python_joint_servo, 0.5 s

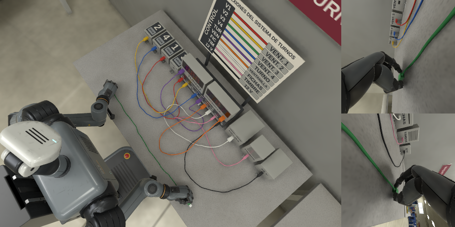R joints -45 14 -22 127 -67 -66 41, 305 -358 836, -3 -70 -71, 94 -27 22, 4, tips 15 32 122, 25 61 123, 6 44 74, -13 40 66. L joints -38 37 -26 127 -54 -75 52, 326 377 837, 3 70 -71, -94 -21 -25, 10, tips 14 -29 123, 25 -66 125, 6 -44 75, -13 -40 66. Torso joints 663. Base. Camera 289 -247 1982, 18 24 -95, 80 -60 0
right.servo_j([-0.780, 0.250, -0.391, 2.217, -1.161, -1.145, 0.709])
right.gripper.move(0.004)
right.move_thumb(0.015, 0.032, 0.122)
right.move_index(0.025, 0.061, 0.123)
right.move_middle(0.006, 0.044, 0.074)
right.move_ring(-0.013, 0.040, 0.066)
left.servo_j([-0.661, 0.649, -0.451, 2.225, -0.948, -1.303, 0.904])
left.gripper.move(0.010)
left.move_thumb(0.014, -0.029, 0.123)
left.move_index(0.025, -0.066, 0.125)
left.move_middle(0.006, -0.044, 0.075)
left.move_ring(-0.013, -0.040, 0.066)
torso.move(0.663)
base.move(0.000, 0.000, 0.000)

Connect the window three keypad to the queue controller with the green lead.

right.servo_j([-0.781, 0.251, -0.390, 2.212, -1.160, -1.141, 0.715])
right.gripper.move(0.000)
right.move_thumb(0.018, 0.039, 0.121)
right.move_index(0.024, 0.055, 0.122)
right.move_middle(0.006, 0.044, 0.073)
right.move_ring(-0.013, 0.040, 0.065)
left.servo_j([-0.658, 0.647, -0.450, 2.218, -0.946, -1.300, 0.908])
left.gripper.move(0.000)
left.move_thumb(0.019, -0.050, 0.116)
left.move_index(0.024, -0.045, 0.117)
left.move_middle(0.006, -0.044, 0.070)
left.move_ring(-0.013, -0.040, 0.061)
